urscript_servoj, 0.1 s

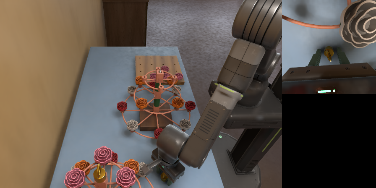R joints -47 57 85 0 38 12, 457 333 14, 0 -1 -100, 58 -81 0, 46. Torso joints 467. Base. Camera 571 662 727, -4 -73 -68, -100 4 2
servoj([-0.8249, 0.9926, 1.4901, -0.0055, 0.6625, 0.2044])
rq_move(147)
set_torso([0.467])
set_base([0.000, 0.000, 0.0000])

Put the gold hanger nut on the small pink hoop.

servoj([-0.8252, 0.9930, 1.4908, -0.0055, 0.6614, 0.2047])
rq_move(205)
